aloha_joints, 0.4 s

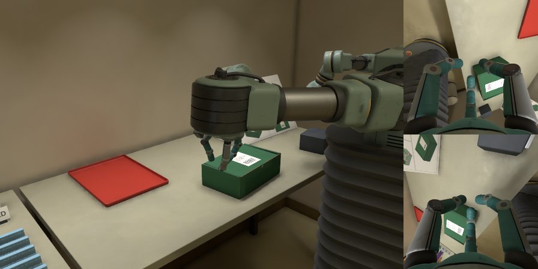R joints 76 67 -74 136 99 -105 -59, 438 -294 970, 41 0 -91, -86 34 -38, 21, tips 0 -18 147, 16 9 146, -15 9 146. L joints 102 63 -101 131 108 -90 -70, 429 266 980, 26 -9 -96, 94 25 23, 36, tips 0 26 147, 22 -12 146, -22 -13 147. Torso joints 367. Base. Camera -100 970 1367, 61 -72 -33, -77 -64 -3
[1.772, 1.107, -1.757, 2.285, 1.887, -1.580, -1.227, 0.25, 0.000, 0.026, 0.147, 0.022, -0.012, 0.146, -0.022, -0.013, 0.147, 1.323, 1.166, -1.285, 2.375, 1.729, -1.832, -1.034, 0.14, 0.000, -0.018, 0.147, 0.016, 0.009, 0.146, -0.015, 0.009, 0.146, 0.367, 0.000, 0.000, 0.000]

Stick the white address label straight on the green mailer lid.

done
